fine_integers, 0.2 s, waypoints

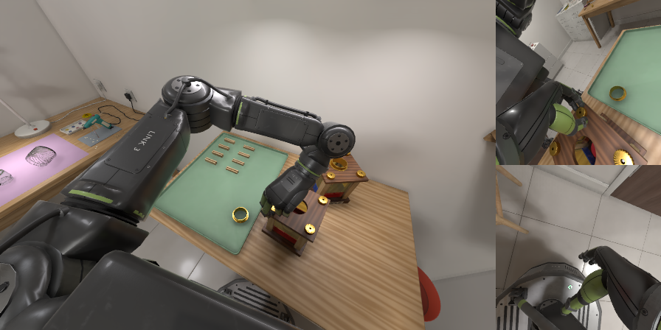R -63 -313 445, 37 52 -77, -37 -67 -64, 96, tips 15 -12 123, 21 106 124, 4 106 125, -13 107 122, -28 104 102. L 323 23 1016, -1 0 -100, 79 -62 -1, 19, tips 17 -30 124, 24 -64 125, 6 -64 125, -10 -43 56, -22 -42 51. Base. Head 19 48. Camera 95 23 1424, 63 22 -74, 32 -95 0
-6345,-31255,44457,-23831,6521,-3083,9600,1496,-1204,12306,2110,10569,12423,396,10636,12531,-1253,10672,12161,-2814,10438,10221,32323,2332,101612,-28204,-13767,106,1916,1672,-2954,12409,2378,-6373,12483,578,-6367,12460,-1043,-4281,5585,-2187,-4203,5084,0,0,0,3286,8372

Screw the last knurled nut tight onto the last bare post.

-6309,-31197,44471,-23839,6522,-3103,9600,1492,-1200,12307,2112,10562,12425,393,10631,12533,-1256,10666,12164,-2816,10434,10224,32262,2420,101655,-28431,-13268,98,2631,1572,-2554,12409,2378,-6873,12483,578,-6867,12460,-1067,-4314,5567,-2145,-4199,5078,2,-6,1,3281,8370
